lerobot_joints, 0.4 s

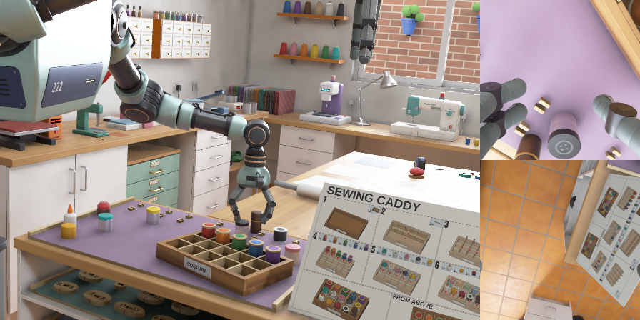R joints 108 -22 8 7 -114 -66, 624 3 1413, 0 0 -100, 0 100 0, 126, tips 0 -75 146, 12 74 147, -12 74 147. L joints -3 53 80 54 -81 9, 396 561 933, 1 0 -100, -96 -29 -1, 54, tips 0 36 145, 12 -35 146, -12 -35 147. Torso joints 882. Base. Camera 581 -1020 1436, -14 97 -21, 98 16 7
{"right_j1.pos": 107.6, "right_j2.pos": -22.0, "right_j3.pos": 7.6, "right_j4.pos": 7.1, "right_j5.pos": -113.8, "right_j6.pos": -66.1, "right_grip.pos": 100, "right_thumb_x.pos": 0.0, "right_thumb_y.pos": -74.9, "right_thumb_z.pos": 145.6, "right_index_x.pos": 11.5, "right_index_y.pos": 73.7, "right_index_z.pos": 146.7, "right_middle_x.pos": -11.5, "right_middle_y.pos": 73.7, "right_middle_z.pos": 146.7, "left_j1.pos": -3.3, "left_j2.pos": 53.0, "left_j3.pos": 80.4, "left_j4.pos": 53.8, "left_j5.pos": -80.5, "left_j6.pos": 9.4, "left_grip.pos": 43, "left_thumb_x.pos": 0.0, "left_thumb_y.pos": 36.1, "left_thumb_z.pos": 145.1, "left_index_x.pos": 11.5, "left_index_y.pos": -35.2, "left_index_z.pos": 146.2, "left_middle_x.pos": -11.5, "left_middle_y.pos": -35.2, "left_middle_z.pos": 146.7, "t1.pos": 881.7, "forward.pos": 0.0, "left.pos": 0.0, "turn_left.pos": 0.0}

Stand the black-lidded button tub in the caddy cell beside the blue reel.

{"right_j1.pos": 107.5, "right_j2.pos": -21.9, "right_j3.pos": 7.6, "right_j4.pos": 7.1, "right_j5.pos": -113.8, "right_j6.pos": -66.1, "right_grip.pos": 100, "right_thumb_x.pos": 0.0, "right_thumb_y.pos": -74.9, "right_thumb_z.pos": 145.6, "right_index_x.pos": 11.5, "right_index_y.pos": 73.6, "right_index_z.pos": 146.8, "right_middle_x.pos": -11.5, "right_middle_y.pos": 73.6, "right_middle_z.pos": 146.8, "left_j1.pos": -4.7, "left_j2.pos": 57.3, "left_j3.pos": 69.8, "left_j4.pos": 60.2, "left_j5.pos": -74.5, "left_j6.pos": -11.4, "left_grip.pos": 43, "left_thumb_x.pos": 0.0, "left_thumb_y.pos": 36.4, "left_thumb_z.pos": 145.1, "left_index_x.pos": 11.5, "left_index_y.pos": -35.6, "left_index_z.pos": 146.2, "left_middle_x.pos": -11.5, "left_middle_y.pos": -35.8, "left_middle_z.pos": 146.8, "t1.pos": 881.7, "forward.pos": -0.1, "left.pos": 0.0, "turn_left.pos": 0.0}
